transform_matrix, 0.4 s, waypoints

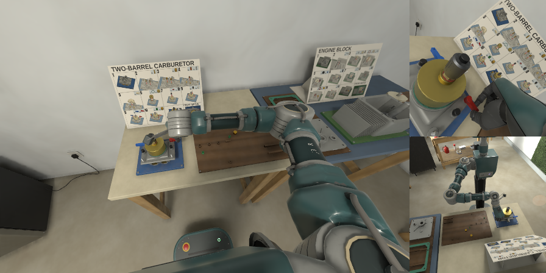R 510 44 64, 5 -7 -100, 94 34 2, 1, tips 15 36 124, 16 60 125, 7 44 71, -9 40 63, -21 40 57. Base. Head -10 52. Camera 128 -15 548, 60 -11 -79, -17 -98 0
matrix: -0.336 0.941 0.047 0.510 0.938 0.339 -0.071 0.044 -0.083 0.020 -0.996 0.064; gripper: 0.001; thumb: 0.015 0.036 0.124; index: 0.016 0.060 0.125; middle: 0.007 0.044 0.071; ring: -0.009 0.040 0.063; little: -0.021 0.040 0.057
base: 0.000 0.000 0.000
head: -0.175 0.908

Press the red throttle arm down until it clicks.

matrix: -0.345 0.937 0.048 0.511 0.935 0.348 -0.074 0.043 -0.086 0.020 -0.996 0.064; gripper: 0.009; thumb: 0.015 0.029 0.124; index: 0.015 0.064 0.125; middle: 0.007 0.044 0.072; ring: -0.009 0.040 0.065; little: -0.021 0.040 0.058
base: 0.000 0.000 -0.001
